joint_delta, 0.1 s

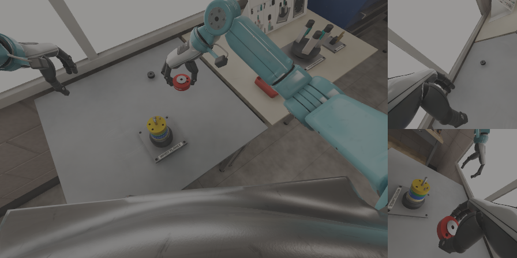R joints 59 13 -47 82 67 -80 -34, 507 -2 941, 0 0 -100, 13 99 0, 51, tips 15 14 124, 21 80 125, 4 80 125. L joints 92 72 -89 122 56 -66 58, 484 310 1005, 0 0 -100, -100 -1 0, 63, tips 15 -8 125, 21 -86 126, 4 -85 126. Torso joints 323. Base. Camera 125 -6 1358, 44 -4 -90, -9 -100 0

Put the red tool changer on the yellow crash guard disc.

R539461485464591424361485t502525495i499483497m501492498 L500500500500500500500499t500500500i500500500m500500500 B500500500
